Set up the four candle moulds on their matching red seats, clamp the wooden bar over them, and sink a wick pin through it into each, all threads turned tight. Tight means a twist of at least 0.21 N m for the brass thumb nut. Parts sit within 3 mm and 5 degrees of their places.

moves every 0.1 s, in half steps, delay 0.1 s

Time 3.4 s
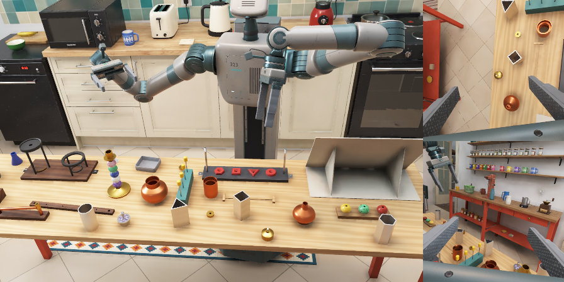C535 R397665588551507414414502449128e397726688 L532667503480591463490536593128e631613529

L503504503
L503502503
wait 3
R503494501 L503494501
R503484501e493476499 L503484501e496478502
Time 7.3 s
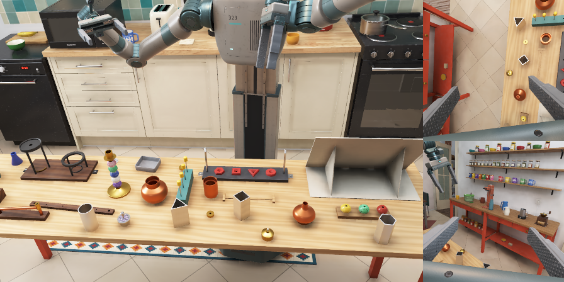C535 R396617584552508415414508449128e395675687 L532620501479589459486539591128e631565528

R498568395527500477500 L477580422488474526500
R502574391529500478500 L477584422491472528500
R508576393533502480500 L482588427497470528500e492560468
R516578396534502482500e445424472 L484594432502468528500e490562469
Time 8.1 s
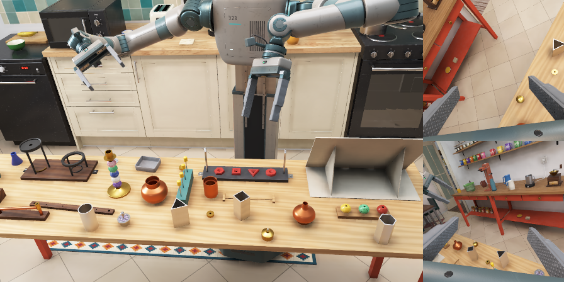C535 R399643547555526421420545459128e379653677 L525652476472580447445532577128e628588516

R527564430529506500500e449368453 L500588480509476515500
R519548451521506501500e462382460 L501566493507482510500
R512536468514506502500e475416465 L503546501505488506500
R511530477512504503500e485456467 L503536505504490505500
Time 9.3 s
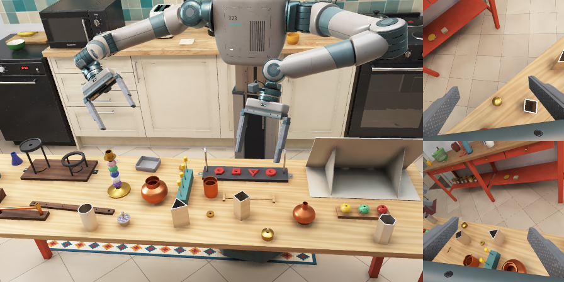C535 R410670520545559433415551488128e374651646 L523684478476586454418508557128e621608510

R550582433533518524500 L497546565521480503500
R555582437531518528500 L500528547514488502500
R561582441530520530500 L501514526
R563582446528520531500
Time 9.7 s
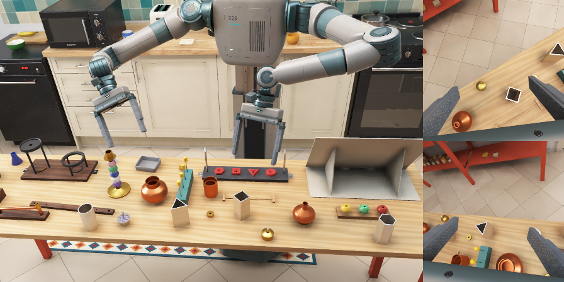C535 R418685508528577443408538506128e379659623 L523692488480590462412501548128e619611509

R562584453526520532500
R551582463523518536500
R540578473520518537500
R523562483516516534500
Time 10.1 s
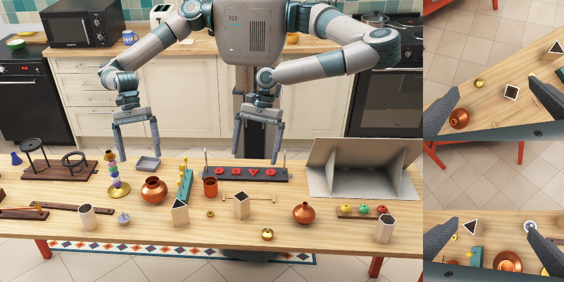C535 R427698500509588453404520520128e387664607 L523692488480590463412500548128e619612509

R507544490511512528500
R498526496504508518500
R497512499
hold
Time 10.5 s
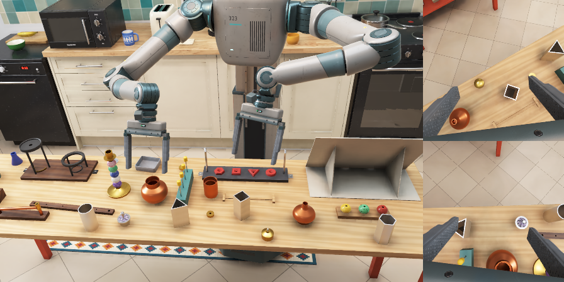C535 R430707497488591459404501529128e395667596 L523692488480590463412500548128e619611509

hold
hold
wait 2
R502502504
hold
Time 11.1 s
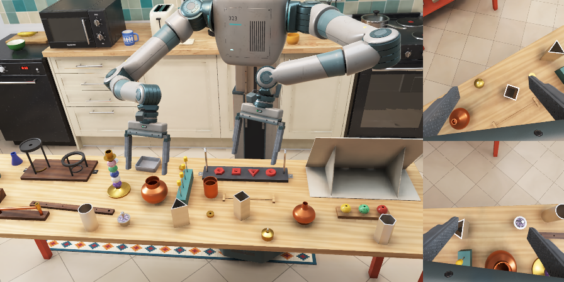C535 R429707497488591459404500529128e395667596 L523692488480590463412500548128e619611509

hold
hold
R503500501 B499498502
B492491510
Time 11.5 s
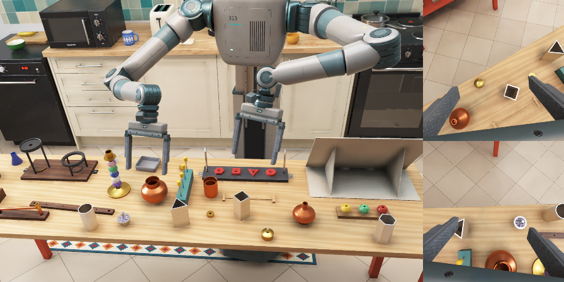C535 R430707497488591459404500529128e395667596 L523692489480591463412500548128e619611510

B481480523
B472469535
B468463541
R493498510500500500500 B468464540
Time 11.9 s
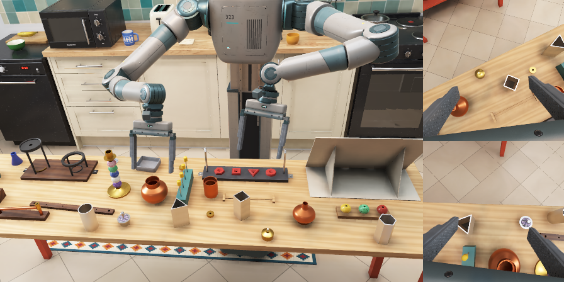C535 R436707500491591459402500522128e393667596 L529692499482591461409500541128e622611524

B474470533
B484481522
R507508490
hold
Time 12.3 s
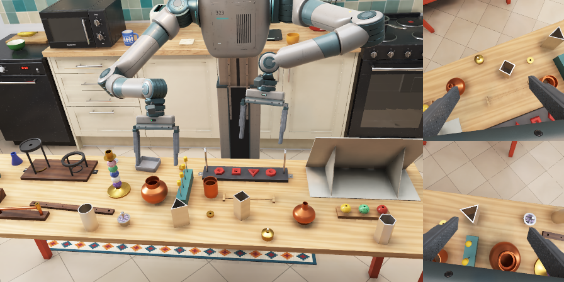C535 R438707505495591458401501513128e389667595 L532691512486590459406501533128e624612547

hold
hold
hold
hold
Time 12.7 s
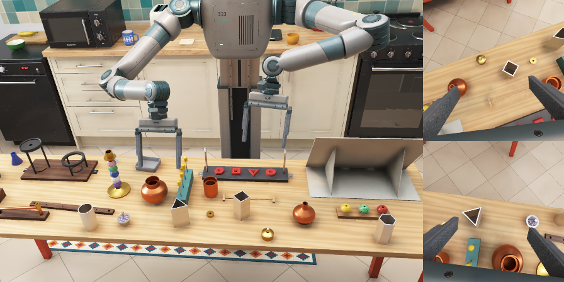C535 R440707503494591459401500513128e390667595 L534692510486591460406500533128e625612547

hold
hold
hold
hold
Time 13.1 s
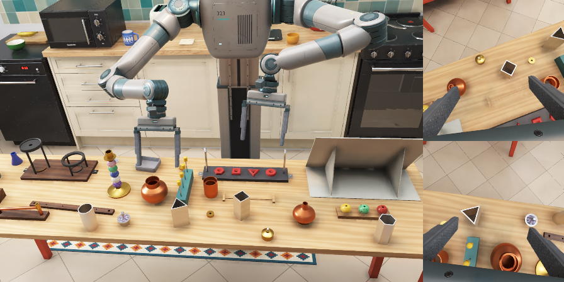C535 R440707504495591458401500513128e389667595 L533692511486591460406500533128e624612547

hold
hold
L491508495500492500460
L479518483500484500460
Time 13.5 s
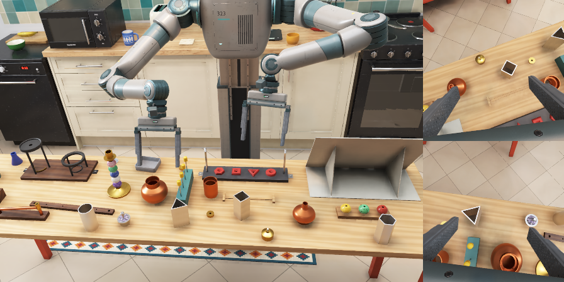C535 R440707504494591458401500513128e389667595 L533692510486590460405500532108e624612547

L465534472500474500463
L457546465500468500500
L455558464500462500500
L456564463498458501500
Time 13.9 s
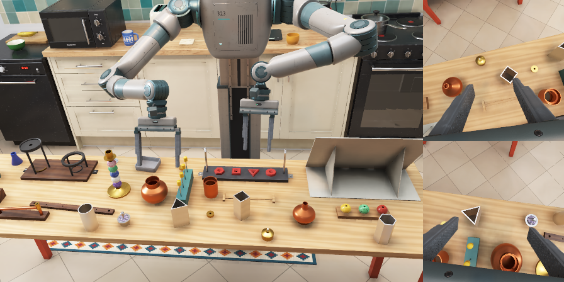C535 R440707504494591458401500513128e389667595 L526699504494591459401500515071e612617542

L459570468498458501500e406542478
L462572471497458499500e408546483
L468576473497458499500e411552488
L472580478498458501500e418558494
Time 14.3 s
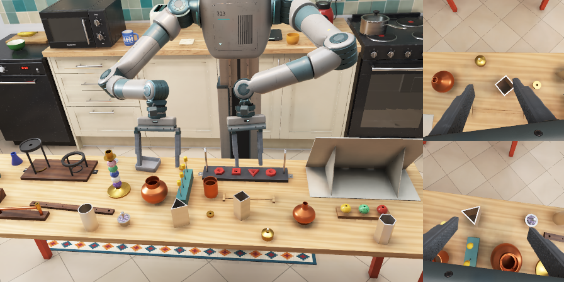C535 R440707504494591458401500513128e389667595 L519712499505591458401501489071e596626539

L479586483498458501500
L485586487498458501500
L492586493498460501500
L498580496498464501500
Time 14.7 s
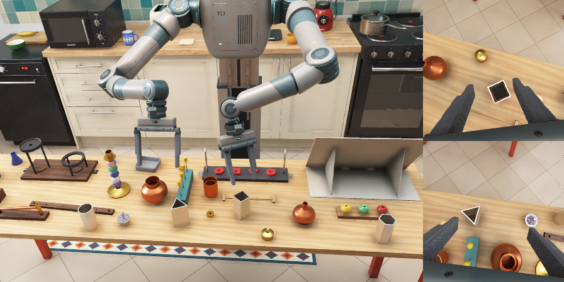C535 R439707504494591458401500513128e389667595 L515725496515591460406500466071e586635539

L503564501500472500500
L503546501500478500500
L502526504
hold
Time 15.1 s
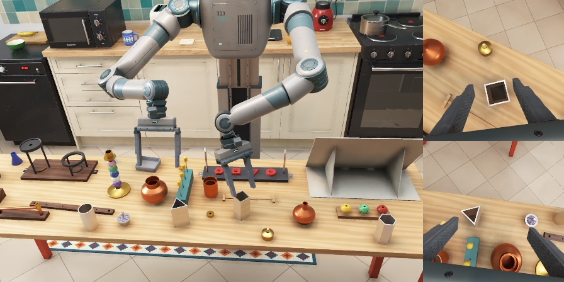C535 R439707504495591458401500513128e389667595 L515736495521591463413501451071e578645540

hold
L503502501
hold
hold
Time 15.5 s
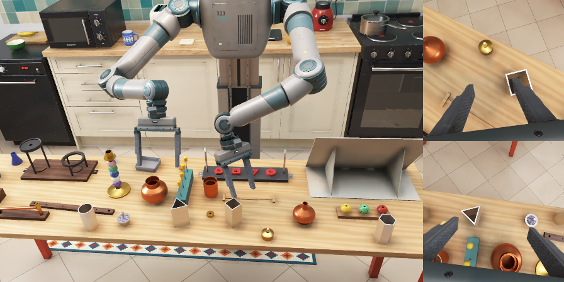C535 R439707504495591458401500513128e389667595 L515737496522591463414500450071e577646541

hold
L493500490498494501500
L485502478498490501500
L480502472498486501500
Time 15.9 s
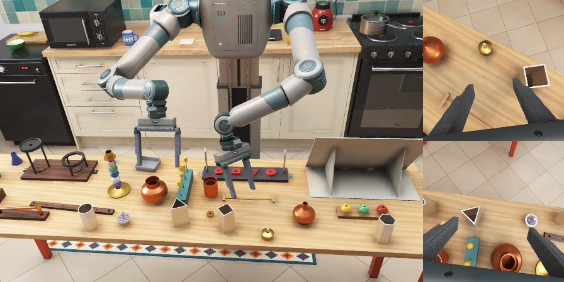C535 R440707504495591458401500513128e389667595 L515737494522590463414500448071e577646541

L481502474500488500500
L487500482500492500500
hold
hold
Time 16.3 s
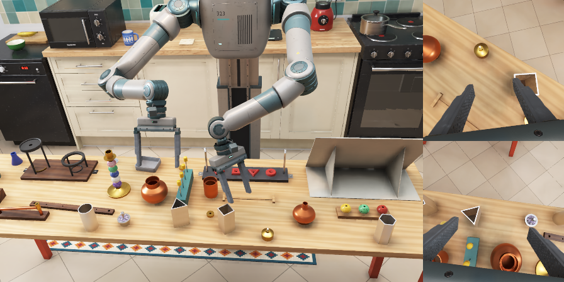C535 R439707504495591458401500513128e389667595 L511737490525590465418500443071e570647542

hold
hold
hold
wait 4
L500500500500508500500
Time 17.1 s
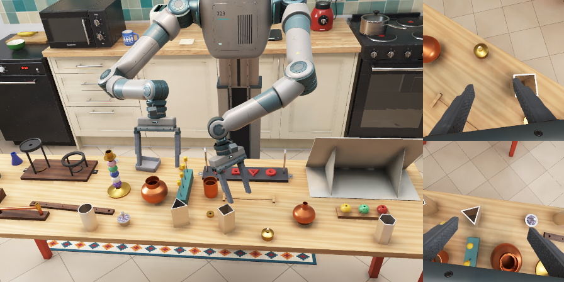C535 R439707504495591458401500513128e389667595 L511737490525590465418500443071e570647542

L496500495500516500500
L492500493498528501500
L489500490498536501500
L489500490500542500500e519482493
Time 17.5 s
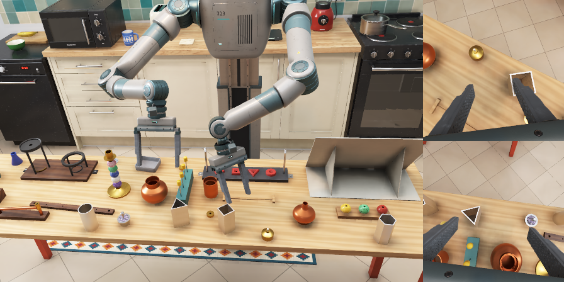C535 R439707504495591458401500513128e389667595 L510737489519590461411500455071e572646541

L486500489500546500500e521478493
L486500489500546500500
L484500490500546500500
L486500489500546500500
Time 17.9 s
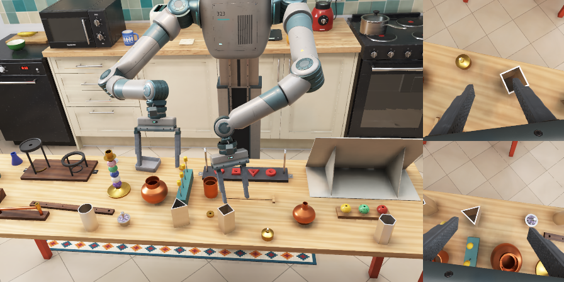C535 R439707504495591458401500513128e389667595 L507737486510590458402500478071e575644540

L485502492501546502500
L485502492499546503500
L485500492499546503500
L487500491498546501500
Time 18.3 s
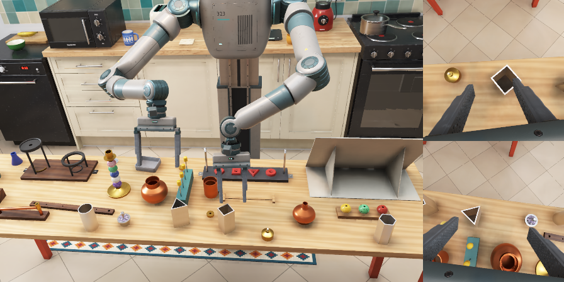C535 R439707504495591458401500513128e389667595 L504737484496590457400500509071e580642540

L486500493500546500500
L486502493500546500500
L485500492500546500500e510486498
L486500493501546502500e510486498
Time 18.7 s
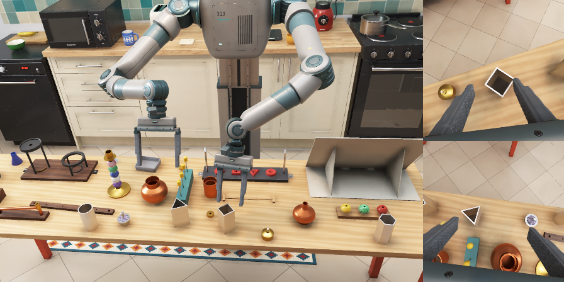C535 R439707504495591458401500513128e389667595 L502737483486590459406500534071e583641540

L486498493499546503500e506482495
L486500493499546503500e505492497
L486500493498546501500
L487500495500546500500
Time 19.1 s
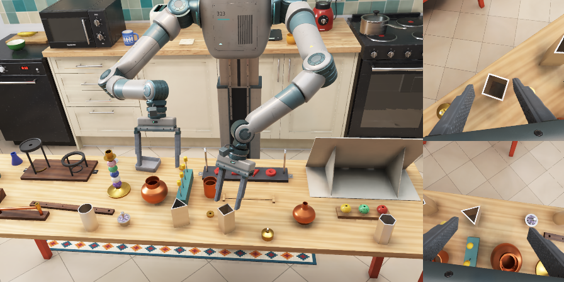C535 R439707504495591458401500513128e389667595 L498737481473590466421500561071e585639539

L488502497500546500500
L488500497500544500500
L489500496498542501500
L489498496498534501500
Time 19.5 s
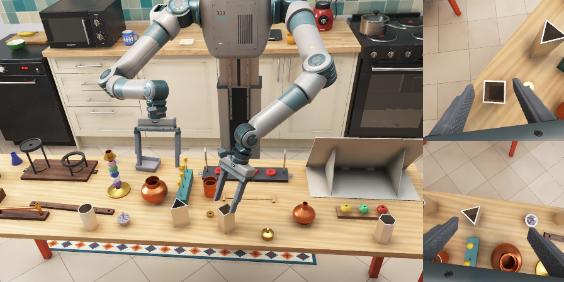C535 R439707504495591458401500513128e389667595 L496737480466590473438500578071e585640540

L495500498498526501500
hold
hold
L502502504
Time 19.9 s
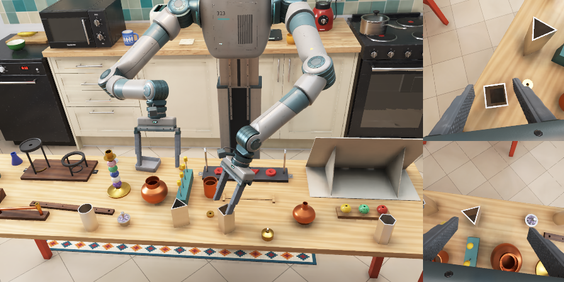C535 R439707504495591458401500513128e389667595 L495737479462590478450500586071e584642540

hold
hold
L501522502
L501544502
L502564504502500499500
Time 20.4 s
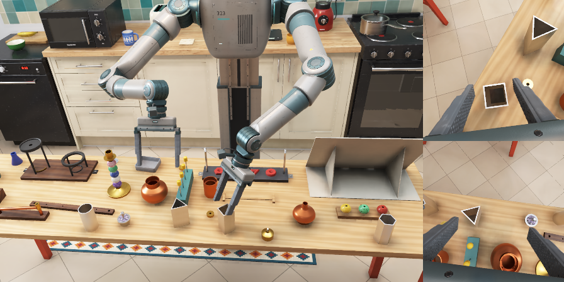C535 R440707504495591458401500513128e389667595 L495740479462590478450500586071e583645541

L502570504
L502562504
L501548502
L501526502
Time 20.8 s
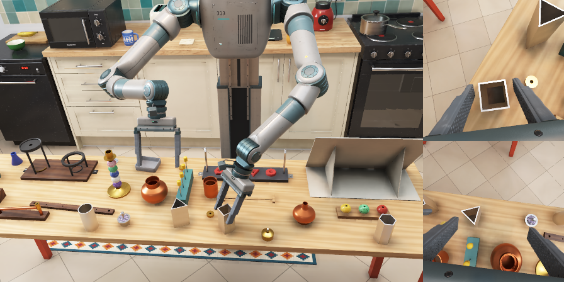C535 R439707504495591458401500513128e389667595 L495751480462590479450499587071e579653543

hold
hold
L503502501498500501460
L503502501498500501460
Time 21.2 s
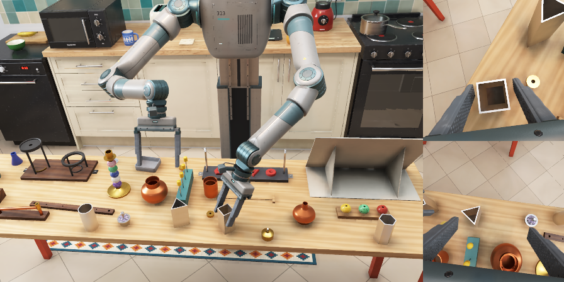C535 R439707504495591458401500513128e389667595 L495752480462590479450500586071e578654543

L503500501500500500460
L503500501500500500460
L501500502500500500490
L502500504500500500490
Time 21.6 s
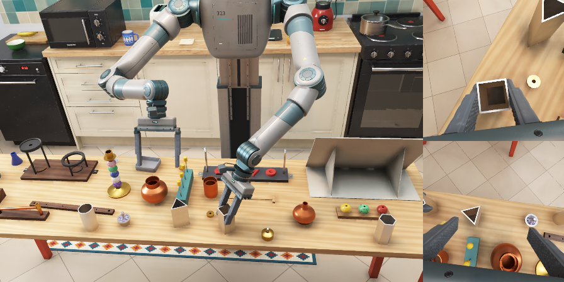C535 R439707504495591458401500513128e389667595 L495752480462590478450500586045e578654543

L502500504500500500490
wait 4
L502478504
L503454507500498500500
L507426525500490500500
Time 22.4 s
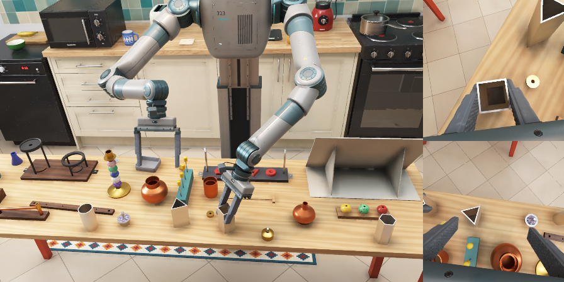C535 R439707504495591458401500513128e389667595 L495751480462590478450500586045e579653543

L512416550500482500500
L520428581500472500500e569438488
L524450604500466500500e567468497
L527472620501462502500e562492504
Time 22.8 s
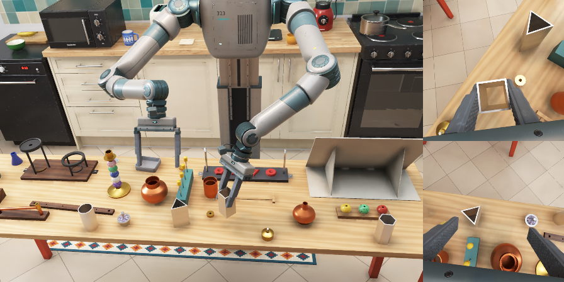C535 R439707504495591458401500513128e389667595 L497737491466590472437501578045e591641540

L526480622501460502500
L527486624501458502500
L527488624502458499500
L528488626502458499500e513528509
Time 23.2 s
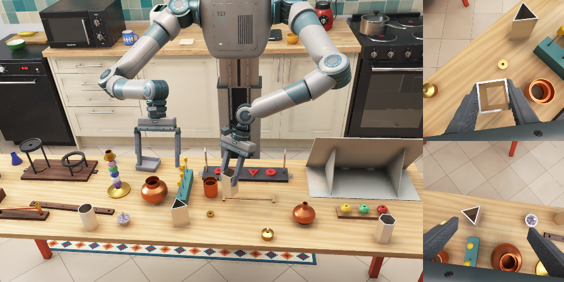C535 R440707504495591458401500513128e389667595 L502733513473590465420500560045e599644542

L529488625500458500500e497516503
L529490625500460500500e486516502
L529490628500460500500e475524503
L529492628502460499500e468538506
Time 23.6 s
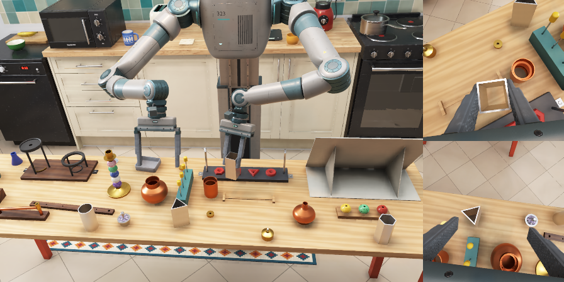C535 R440707504495591458401500513128e389667595 L506731534482590459408499539045e598649543

L529498625502458499500e459550510
L525526601502460499500
L520558572501466497500
L512572541501478497500
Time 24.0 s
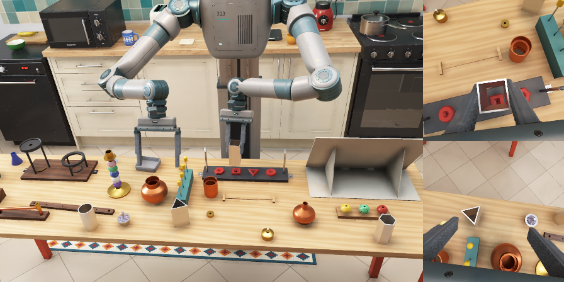C535 R439707504495591458401500513128e389667595 L510732551491590457402499519045e593656545

L507562519
L503538507500496500500
hold
hold
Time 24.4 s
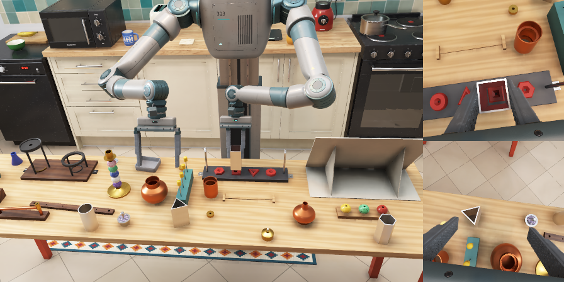C535 R440707504495591458401500513128e389667595 L511742554495590457401500511045e590667549

hold
hold
L501514497
L501524493e502496499
L501530493e503500501
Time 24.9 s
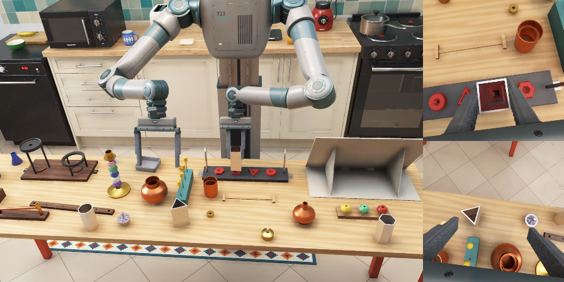C535 R439707504495591458401500513128e389667595 L511743554495590457401500511045e590667550

L501528497e501502502
L501526502e501504502
L501522502
L503514501
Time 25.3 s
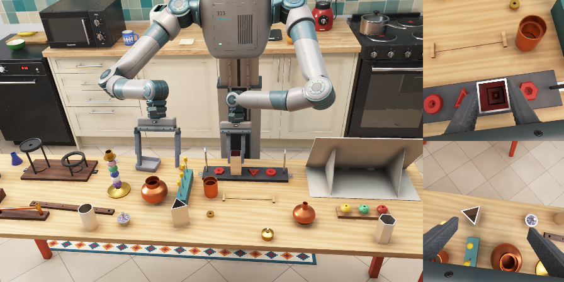C535 R439707504495591458401500513128e389667595 L511748553495590457401500511045e590669551

hold
hold
hold
L501502502
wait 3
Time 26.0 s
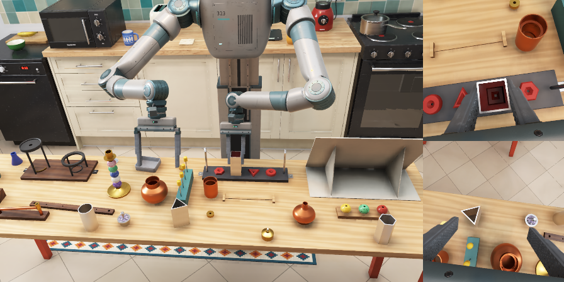C535 R440707504495591458401500513128e389667595 L511748553495590457401500511045e590669551

L501500502
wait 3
R512514492500502500460 L503504501500500500510
R524532480500502500460 L503506501
R539554464498504501460
R548568451498506501485 L503500501
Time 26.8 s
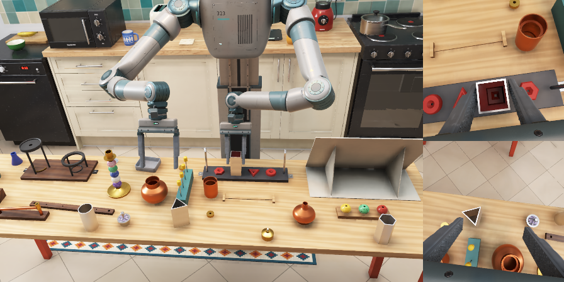C535 R442710502494591458401500514086e393669593 L511749553495590457401500511055e590669551

R555578443498508501500 L503478501
R559582442497508499500 L503450501
R555584448496508500500 L504416500e505448473
R546582457496508500500 L507392497e509430467
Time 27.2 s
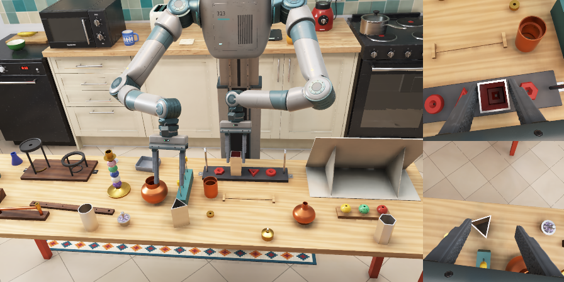C535 R450722493493591459402500518081e403674588 L511745553495590457401500511055e590668550

R530572470 L523384478500496500500e524418467
R515556484498504501500 L543394456500492500500e549416473
R506532495 L568424433500488500500e581422484
R504514500 L585452417500488500520
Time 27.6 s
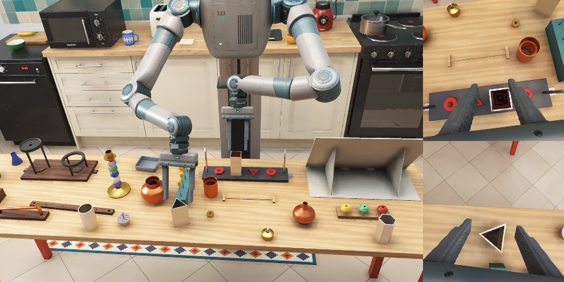C535 R456735487491590458402500522081e412679585 L514726549496590457400500509055e594656545

L594472408500488500500
L597482404500488500500
L601488404498488501500e606450524
L602492406498488501500e599452527
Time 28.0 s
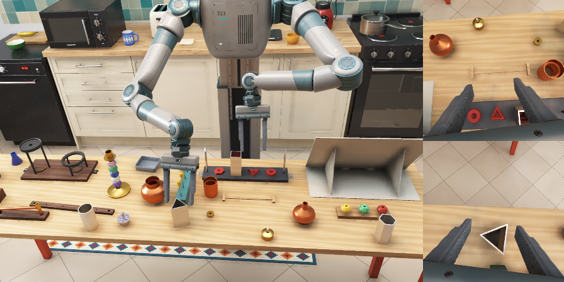C535 R456737487491590457402500522081e413679585 L532719532499590457400500501075e617644547

L603496408497488499500e591460530
L604498410499488498500e581462531
L606502411500488500500
L607504413498488501500
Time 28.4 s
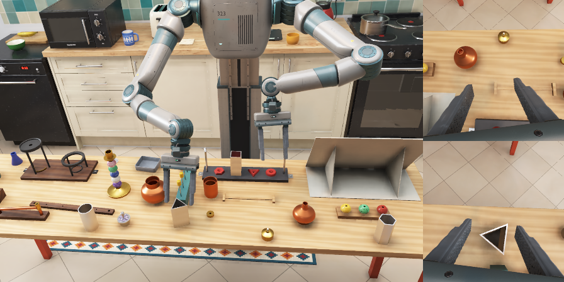C535 R456737487491590457402500522081e413679585 L550718515503590457400500494075e632638553

L608508415498488501500
L609512416497488499500e552482531
L610514418499488498500e543480526
L611516420499488498500e538484524
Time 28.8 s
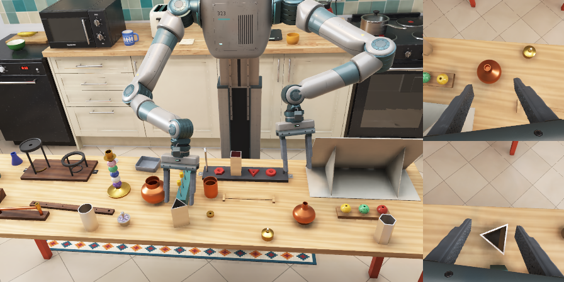C535 R456737487491590457402500522081e413679585 L567719502505590457401500488075e641637558

L611520422500488500500e533492524
L612524424498488501500e527494520
L611526426498488501500
L614528427497488499500
